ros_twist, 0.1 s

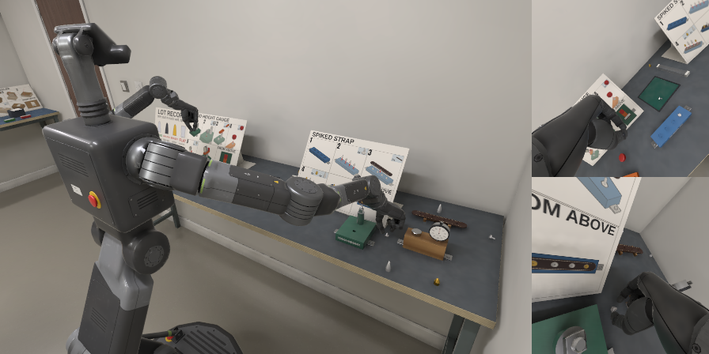R 564 -603 29, 0 0 -100, 71 -71 0, 9, tips 15 30 124, 16 64 125, 7 44 73, -10 41 65, -21 39 59. L 481 247 307, 0 0 -100, -97 25 0, 0, tips 15 -42 124, 17 -53 126, 6 -44 69, -10 -40 61, -22 -40 56. Base. Camera -350 -795 699, 70 55 -45, 59 -81 -7

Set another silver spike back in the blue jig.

right_twist: {linear: {x: -0.003, y: -0.006, z: -0.024}, angular: {x: 0.00, y: 0.00, z: 0.00}}
right_gripper: {position: 0.009}
right_thumb: {thumb_x: 0.000, thumb_y: 0.000, thumb_z: 0.000}
right_index: {index_x: 0.000, index_y: 0.000, index_z: 0.000}
right_middle: {middle_x: 0.000, middle_y: 0.000, middle_z: -0.011}
right_ring: {ring_x: 0.000, ring_y: 0.000, ring_z: 0.000}
right_little: {little_x: 0.000, little_y: 0.000, little_z: 0.000}
left_twist: {linear: {x: 0.000, y: 0.000, z: 0.000}, angular: {x: 0.00, y: 0.00, z: 0.00}}
left_gripper: {position: 0.000}
left_thumb: {thumb_x: 0.000, thumb_y: 0.000, thumb_z: 0.000}
left_index: {index_x: 0.000, index_y: 0.000, index_z: 0.000}
left_middle: {middle_x: 0.000, middle_y: 0.000, middle_z: 0.000}
left_ring: {ring_x: 0.000, ring_y: 0.000, ring_z: 0.000}
left_little: {little_x: 0.000, little_y: 0.000, little_z: 0.000}
cmd_vel: {linear: {x: 0.000, y: 0.000}, angular: {z: 0.00}}
